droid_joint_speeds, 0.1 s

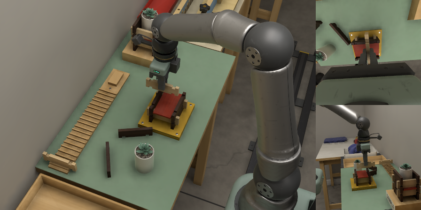R joints 21 12 -8 110 2 57 -30, 431 -206 134, 0 0 -100, 0 -100 0, 8. Torso joints 457. Camera 113 688 1135, 23 -61 -76, -93 -37 2

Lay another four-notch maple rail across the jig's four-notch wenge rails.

[0.13, 0.04, -0.07, 0.08, 0.02, -0.11, -0.21, 1.00, 0.000]
